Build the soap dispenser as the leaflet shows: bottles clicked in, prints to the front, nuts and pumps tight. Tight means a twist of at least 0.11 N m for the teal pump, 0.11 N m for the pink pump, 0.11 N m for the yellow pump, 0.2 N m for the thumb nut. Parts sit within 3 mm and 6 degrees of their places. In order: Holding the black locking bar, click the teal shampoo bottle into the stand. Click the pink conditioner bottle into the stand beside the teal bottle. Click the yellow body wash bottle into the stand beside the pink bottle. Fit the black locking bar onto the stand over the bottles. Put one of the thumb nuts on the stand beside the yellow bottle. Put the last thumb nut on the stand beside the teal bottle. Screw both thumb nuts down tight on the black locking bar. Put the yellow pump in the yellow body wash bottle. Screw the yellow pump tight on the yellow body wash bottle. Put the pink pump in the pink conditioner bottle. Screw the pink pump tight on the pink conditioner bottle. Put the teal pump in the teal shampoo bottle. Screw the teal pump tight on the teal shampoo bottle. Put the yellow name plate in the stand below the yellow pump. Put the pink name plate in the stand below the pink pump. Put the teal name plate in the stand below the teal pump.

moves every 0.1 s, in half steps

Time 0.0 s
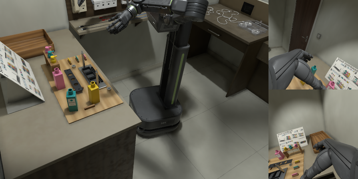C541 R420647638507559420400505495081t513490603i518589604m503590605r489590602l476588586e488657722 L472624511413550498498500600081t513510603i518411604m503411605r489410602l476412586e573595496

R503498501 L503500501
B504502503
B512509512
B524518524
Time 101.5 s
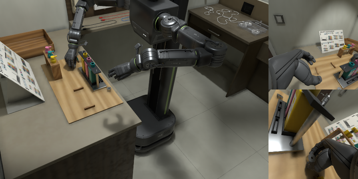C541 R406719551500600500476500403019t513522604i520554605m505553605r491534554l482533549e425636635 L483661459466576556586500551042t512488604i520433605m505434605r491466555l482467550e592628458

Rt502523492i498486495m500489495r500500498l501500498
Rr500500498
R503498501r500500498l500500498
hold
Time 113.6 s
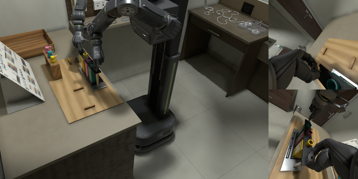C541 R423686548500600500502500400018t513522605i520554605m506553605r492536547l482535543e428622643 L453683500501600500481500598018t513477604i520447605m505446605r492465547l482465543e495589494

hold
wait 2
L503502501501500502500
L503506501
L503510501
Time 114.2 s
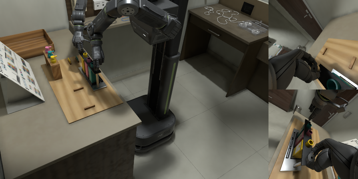C541 R423686548500600500502500400018t513522605i520554605m506553605r492536547l482535543e428622643 L453683500500600500481500598018t513477604i520447605m505446605r492465547l482465543e495589493

L502510499
L502512499
L502512499
L503512501
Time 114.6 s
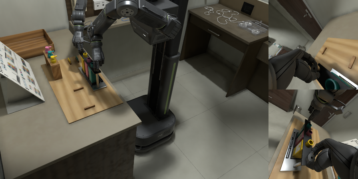C541 R423686548500600500502500400018t513522605i520554605m506553605r492536547l482535543e428622643 L453685500500600500481500598018t513477604i520447605m505446605r492465547l482465543e494590493

L503510501
hold
hold
R503500501500522500500 L502502499500524500500
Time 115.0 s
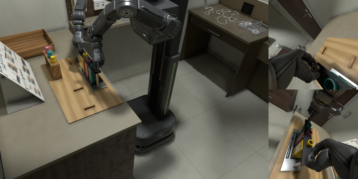C541 R423686548500600500502500400018t513522605i520554605m506553605r492536547l482535543e428622643 L453686500500600500481500598018t512477604i520447605m505446605r492465547l482465543e494591493

R503500501502544499500 L502502499500554500500
R503500501502562499500 L502502499500588500500e533498452
R503500501500574500500 L502502499500610500500e549518411
R503500501500584500500 L502502499503622501500e564530391
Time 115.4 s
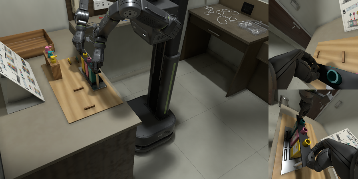C541 R423686548500600501472501404018t513523605i520554605m506553605r492536547l482535543e428621642 L453687500500600500523500597018t512478604i520447605m505446605r492465547l482465543e499591487

R502500499498596501500 L503502501503626501500e578546379
R502500499499604503500 L503502501501628502500e594570370
R502500499499610503500e480498423 L503502501501628502500e608596368
R502500499500606500500e482472405 L503502501501626502500e612602386
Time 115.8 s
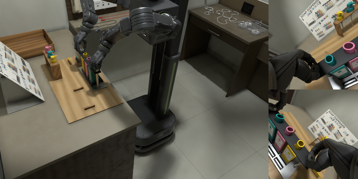C541 R423686548501600500423501436018t512522605i520554605m506553605r492536547l482535543e425622635 L452687500501600501583498555018t512477604i520447605m505446605r492465547l482465543e513600465

R503500501500600500500e489446392 L502502499499620503500e602584417
R503500501500602500500t503524491i499488496e506410371 L502502499499608503500e579558447
R503500501501610502500e526386349 L502502499502594504500e559542466
R501500502503620501500e545386342 L502502499502580504500e539530480
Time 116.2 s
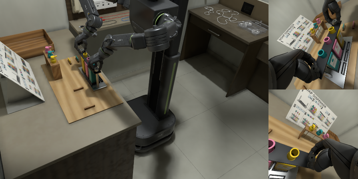C541 R424686548502600499400502492018t510523604i521553605m506553605r492536547l482535543e425609615 L453687501502600500600498492018t512477604i520447605m505446604r492465547l482465543e528612454

R501500502504622503500t505523491i497488496m498488495e555408353 L502502499502566504500e523524487
R501498502504612503500e554438380 L502502499501556502500e514520491
R501498502501592502500t507524491e547458407 L502502499500546500500
R501498502501560502500 L500502500500530500500
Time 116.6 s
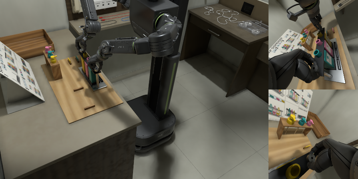C541 R424686549500600500417500555018t511522604i520553605m504552605r492536547l482535543e433596594 L453687500501600500591499458018t513477604i520446605m505446604r492465547l482465543e531615452

hold
R501500502
Rm501491496
hold
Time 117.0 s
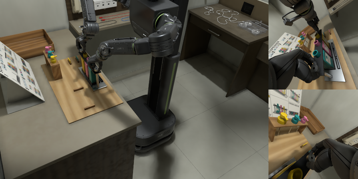C541 R424686549500600500424500565018t513522604i520553605m504552605r492536547l482535543e435595591 L453687500500600500588500452018t513477604i520446605m505446604r492465547l482465543e531615452

hold
L501498502
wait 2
L501500502
Rt502515496i499492498m499494498 Lt499487496i499507498m500507497
Rt500503500i500499500m500499500e505496496 L500502500500498500500t500498500i500501500m500501500
R500500500500498500500t500499500i500501500m500501500e509490491 Lt500501500i500499500m500499500
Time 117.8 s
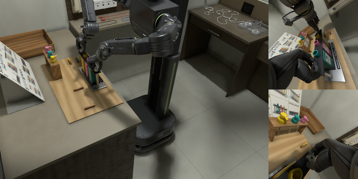C541 R424686549500600500424500565019t513521605i520554606m505552605r492536547l482535543e435595590 L453687500500600500588500453019t513478604i520446605m505446605r492465547l482465543e531615452

R500500500500496500500t500499500i500502500m501502500e511486490 L502502499500496500500t500501500i500498500m500498500
Rt500499500i500502500m500502500e510488493 Lt500501500i500498500m500498500
R501498502500496500500t500498500i500502500m500502500 L503500501500496500500t500502500i500498500m500497500
R503498501500488500500t500494500i500507500m500508500r500499502l500499502 L504498503500490500500t500505500i500495500m500495500r500500501l500500501
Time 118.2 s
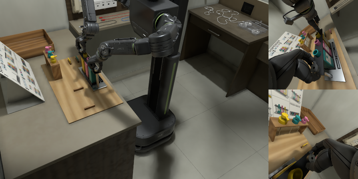C541 R424686548500600500423500564024t512519605i520556606m505555605r492536547l482535543e437593589 L453687500500600500589500454024t513480604i521443605m505443605r492465547l482465543e531615452

R503498501500468500500t500495500m500508500r500498503l500499503 L504496503500472500500t499504500i499494500m500495500r500502503l500501503
R504498503500442500500t500498500m500506500r500498505l501498505e500484524 L504496503500452500500r500501505
R502498504499416498500m500502500r500499503 L502496504500434500500l500501505
R502498504499400498500l500500503e483490568 L499498503500420500500m501499500r500500502
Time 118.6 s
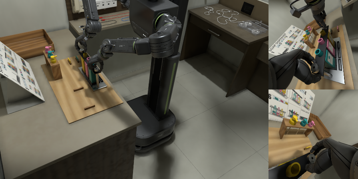C541 R424686548500600501408500539034t512515605i520562606m505562605r492534551l482533547e437590593 L453687500501600500597499476033t513484604i520437605m505438605r492466552l482467546e531616452

R503498501499390498500t500501500r500500502l500500502e463518599 L499498503498408501500r500500502
R503498501498386501500e448550628 L497498504499398503500i500501500
R501500502498384501500e447576651 L497498504499396503500r500500502l501500501e429502527
R500500504498386501500r500500502l500500501e458592656 L500498504498396501500r500500502e414472543
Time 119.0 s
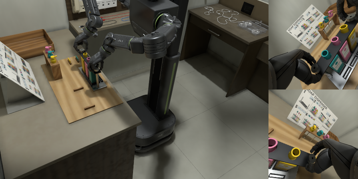C541 R424686548501600501404501473034t513516605i520562606m505562605r492534553l482533549e430596612 L453687500500600501594499533033t513484604i520438605m506438605r492466554l482467549e523618454

R500498504498390501500e474596647 L502498504500398500500e405438566
R500498504498396501500e489590627 L504498503499398498500e401414586
R499498503496404502500r500500501e498578600 L503498501497392499500e402404608
R499500503497416499500e504562573 L504498498497386499500e408406625
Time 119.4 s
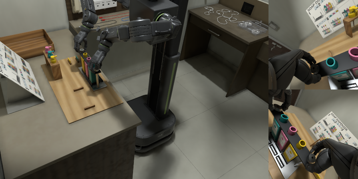C541 R424686548500600501439501421034t513516605i520562606m505562605r492534555l482533550e427611635 L453687501500600502558499581033t513484604i520438605m506438605r492466555l482467550e508606467

R498500501497426499500e504548551 L504498498497382499500e420418630
R500498500497436499500e504534531 L504498498497388499500e435438621
R502498499497444499500 L504496498499402498500e452460600
R502498499500448500500 L502496499500424500500
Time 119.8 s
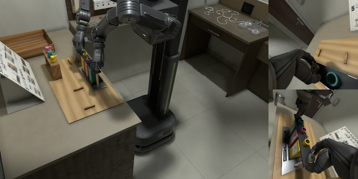C541 R424686549500600500475500403034t513516605i520562606m505562605r492534555l482533550e428617642 L453687500500600500497500600033t513484604i520438605m506438605r492466555l482467550e496594487

R502498499500452500500 L502496499500456500500
R504498498500458500500 L504498498500480500500
hold
hold
